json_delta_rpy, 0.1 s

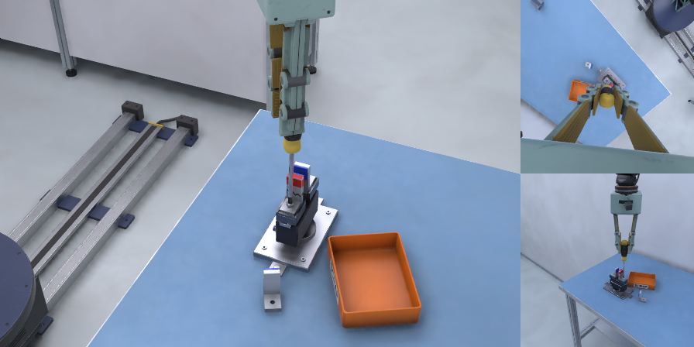R 950 -42 267, 0 0 -100, -60 80 0, 30. Camera 1259 -827 881, -31 69 -65, 92 40 -1

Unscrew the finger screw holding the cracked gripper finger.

{"arm": {"position": {"x": 0.6, "y": -0.7, "z": 0.0}, "rotation": {"roll": 0.0, "pitch": 0.0, "yaw": 8.6}, "grip": 0.00}}
